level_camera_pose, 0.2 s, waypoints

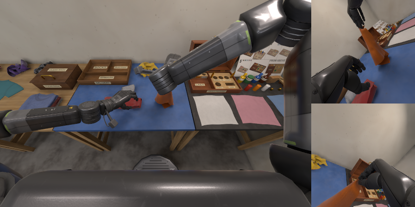R 79 320 429, 20 83 53, 29 -56 77, 0, tips 14 38 126, 21 50 126, 5 53 127, -12 47 122, -28 48 110. L -127 477 338, 30 88 36, -57 47 -67, 39, tips 15 -19 125, 21 -74 126, 4 -74 126, -13 -74 121, -27 -77 109. Base. Head 0 54. Camera 624, 0 82 58, 100 0 0
R520580357520583553529444577000t500500500i500500500m500500500r500500500l500500500 L468619335530588536443547433039t500500500i500500500m500500500r500500500l500500500 B500500500 E500500

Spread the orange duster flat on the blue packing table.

R522586364519583552529445578000t503526490i500487494m499491495
